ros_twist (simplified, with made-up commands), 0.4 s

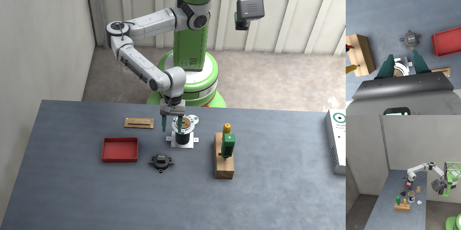R 837 -78 1036, 36 -1 -93, -2 -100 0, 50. Base. Camera 1807 -57 2344, -62 -1 -78, -4 100 2

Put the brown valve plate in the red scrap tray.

twist: {linear: {x: -0.143, y: 0.093, z: 0.009}, angular: {x: 0.00, y: -0.01, z: -0.03}}
gripper: {position: 0.050}
cmd_vel: {linear: {x: 0.000, y: 0.000}, angular: {z: 0.000}}
